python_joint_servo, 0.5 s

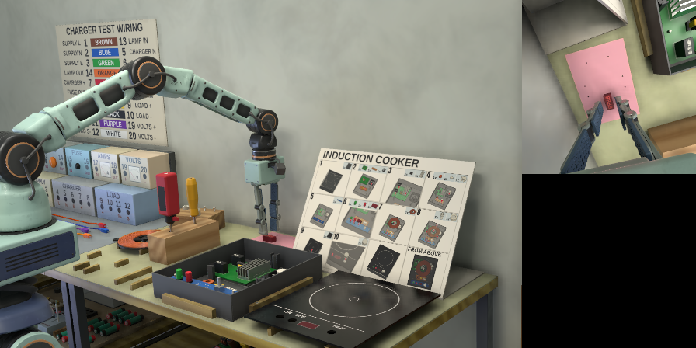R joints 3 64 -14 57 15 61 77, 677 -111 57, 0 0 -100, -100 6 0, 30. Torso joints 378. Base. Camera -723 -1419 613, 71 67 -21, 67 -74 -7
arm.servo_j([0.055, 1.120, -0.249, 0.991, 0.258, 1.058, 1.337])
arm.gripper.move(0.030)
torso.move(0.378)
base.move(0.000, 0.000, 0.000)

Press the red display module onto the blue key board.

arm.servo_j([0.058, 1.155, -0.244, 0.982, 0.262, 1.031, 1.336])
